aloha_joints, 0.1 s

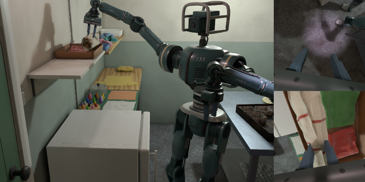R joints -17 134 10 38 -56 104 100, 374 -639 560, 13 -13 -98, 71 -68 18, 25. L joints 73 70 -55 121 95 -109 -36, 368 310 295, 0 -1 -100, -100 -8 0, 56. Torso joints 502. Base. Camera 1318 918 773, -62 -72 -32, -76 65 0
[1.280, 1.218, -0.967, 2.104, 1.659, -1.902, -0.620, 0.51, -0.298, 2.333, 0.173, 0.658, -0.977, 1.821, 1.740, 0.23, 0.502, 0.000, 0.000, 0.000]

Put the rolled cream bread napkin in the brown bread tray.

[1.280, 1.219, -0.967, 2.105, 1.660, -1.902, -0.620, 0.51, -0.308, 2.327, 0.173, 0.654, -0.970, 1.831, 1.738, 0.21, 0.502, 0.000, 0.000, 0.000]
